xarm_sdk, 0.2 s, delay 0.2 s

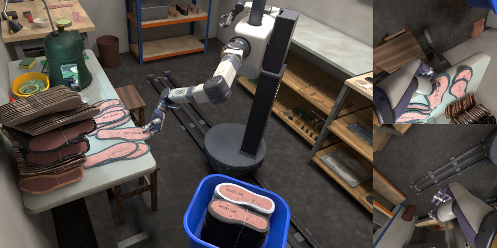R 438 -580 884, 91 -27 -32, -30 9 -95, 21, tips 15 28 125, 21 65 125, 4 65 126, -12 65 121, -27 67 109. L 309 688 753, 28 96 -6, 14 2 99, 0, tips 16 -38 124, 21 -53 126, 4 -52 124, -13 -49 122, -28 -49 110. Base. Camera -294 1535 1706, 31 -69 -65, -89 -46 6
right.set_servo_cartesian([437.5, -579.6, 884.2, -108.5, 0.0, -106.6])
right.set_gripper_position(190)
right.move_thumb(15.3, 28.5, 124.6)
right.move_index(21.0, 65.2, 125.2)
right.move_middle(3.7, 64.7, 125.7)
right.move_ring(-12.4, 65.3, 121.3)
right.move_little(-27.5, 66.8, 109.3)
left.set_servo_cartesian([309.1, 688.3, 753.2, 93.5, -7.1, 163.2])
left.set_gripper_position(0)
left.move_thumb(15.5, -38.3, 124.0)
left.move_index(21.3, -53.4, 126.0)
left.move_middle(4.1, -51.7, 124.4)
left.move_ring(-12.7, -48.7, 121.8)
left.move_little(-27.6, -49.5, 109.5)
base.move(0.0, 0.0, 0.0)

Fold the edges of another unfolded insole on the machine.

right.set_servo_cartesian([437.4, -579.8, 884.0, -108.5, 0.0, -106.6])
right.set_gripper_position(191)
right.move_thumb(15.3, 28.6, 124.6)
right.move_middle(3.7, 64.6, 125.7)
right.move_ring(-12.3, 64.8, 121.7)
right.move_little(-27.5, 66.4, 109.2)
left.set_servo_cartesian([319.2, 677.7, 792.0, 93.4, -7.1, 163.2])
left.move_thumb(16.5, -51.9, 119.1)
left.move_index(20.4, -44.2, 122.9)
left.move_middle(4.2, -48.8, 123.3)
left.move_ring(-12.2, -47.4, 121.4)
left.move_little(-28.0, -49.8, 109.4)
base.move(0.1, -0.1, 0.0)
